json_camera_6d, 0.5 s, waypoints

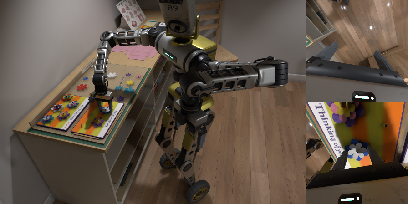R -283 40 1400, 5 77 63, -96 -15 25, 61. L 122 110 805, 4 77 63, 52 52 -68, 110. Base. Camera 949, -4 -77 -63
{"right": {"position": [-0.283, 0.040, 1.400], "rotation": [-0.288, 0.617, -0.732, -0.956, -0.149, 0.251], "gripper": 0.061}, "left": {"position": [0.122, 0.110, 0.805], "rotation": [0.856, -0.355, 0.376, 0.515, 0.524, -0.678], "gripper": 0.110}, "base": [0.000, 0.000, 0.000]}

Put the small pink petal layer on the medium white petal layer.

{"right": {"position": [-0.283, 0.022, 1.391], "rotation": [-0.288, 0.616, -0.733, -0.957, -0.149, 0.250], "gripper": 0.061}, "left": {"position": [0.122, 0.110, 0.805], "rotation": [0.856, -0.355, 0.376, 0.515, 0.524, -0.678], "gripper": 0.110}, "base": [0.000, 0.000, 0.000]}
